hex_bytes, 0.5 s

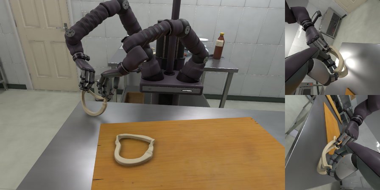R -290 420 853, -13 91 -40, 86 -10 -50, 4, tips 15 31 140, 21 50 141, 4 48 141, -13 44 136, -28 46 121. L -164 422 781, -29 91 -31, 86 10 -50, 4, tips 15 -30 140, 21 -50 141, 4 -48 140, -12 -43 136, -28 -45 121. Camera 548, 1 47 88, 100 -3 0

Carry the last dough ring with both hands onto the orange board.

628D0F6657897CA70FFFC80080080080080080080080080080080080080080080065BC9A5497767C670FFF38007F37F58008008007FF80E80B80080C800800800800
